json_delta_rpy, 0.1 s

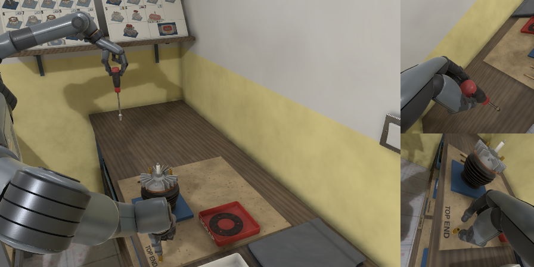R 426 -191 67, 0 0 -100, 50 87 0, 7, tips 17 30 124, 25 63 125, 6 43 74, -13 40 66. L 500 447 398, 0 0 -100, -94 34 0, 20, tips 16 -28 124, 25 -67 125, 6 -60 123, -14 -43 57. Base. Camera 223 -862 738, 40 81 -43, 89 -45 -2

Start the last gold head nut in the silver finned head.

{"left": {"grip": 0.05}}
